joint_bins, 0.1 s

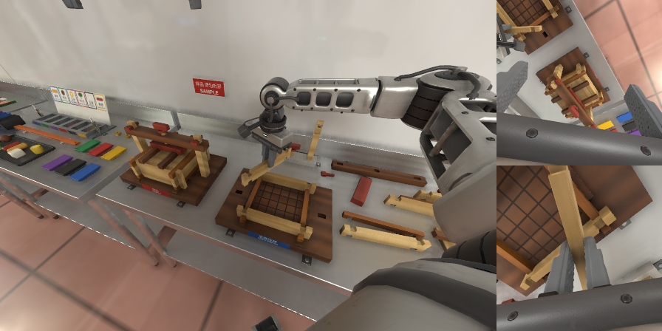R joints 95 54 -99 98 -88 84 -62, 460 -267 138, 0 0 -100, 96 28 0, 13. L joints 152 -14 -136 43 -11 107 -138, 402 -38 504, 0 0 -100, 0 100 0, 110. Torso joints 410. Base. Head -25 42. Camera 116 -36 490, 67 -32 -67, -42 -91 0

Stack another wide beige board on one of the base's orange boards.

126 122 129 135 126 127 115 1 128 128 128 128 128 128 128 255 128 128 128 128 128 128
